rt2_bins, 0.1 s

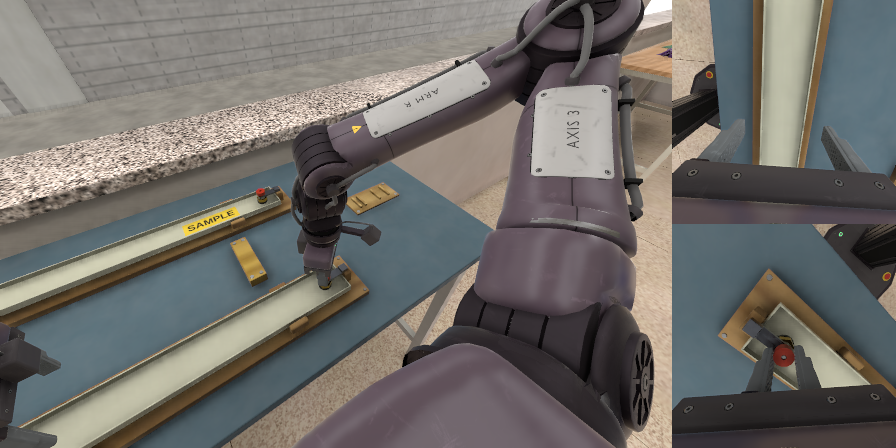R 378 -251 53, 0 0 -100, -64 77 0, 24. L 430 176 113, 0 0 -100, 99 -12 0, 92. Base. Camera 117 -54 524, 53 -47 -70, -66 -75 0

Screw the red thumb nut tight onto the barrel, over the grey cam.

0 128 128 128 128 128 87 255 128 128 128 128 128 128 42 128 128 128
